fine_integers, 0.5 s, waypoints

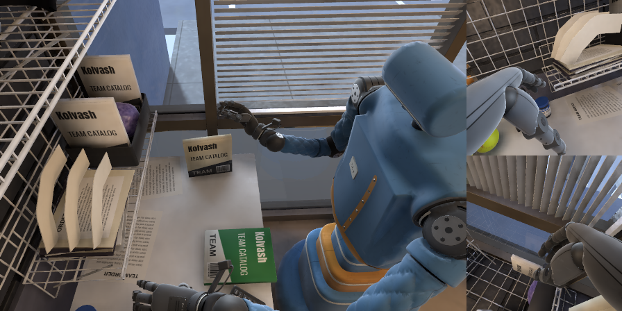R 533 -326 1078, 92 11 38, 12 -99 0, 24, tips 17 27 125, 26 69 126, 6 67 125, -14 67 123. L 692 269 1013, 31 -42 -85, -95 -3 -33, 96, tips 17 13 122, 29 -106 123, 6 -107 125, -18 -107 121. Camera 534 515 1758, -3 -67 -74, -100 4 0
53299,-32645,107781,-16890,-1053,-25332,2448,1694,2719,12489,2551,6920,12567,560,6716,12548,-1436,6724,12251,69241,26864,101301,20462,-21325,8261,9600,1688,1262,12197,2906,-10596,12350,560,-10688,12459,-1799,-10702,12099

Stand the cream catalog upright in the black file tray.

51779,-31639,101548,-19909,-1440,-22846,5658,1689,1028,12320,2651,8320,12467,560,8417,12403,-1560,8373,12084,69284,26858,101280,20464,-21326,8259,9600,1683,1260,12197,2905,-10594,12350,560,-10686,12460,-1800,-10705,12098
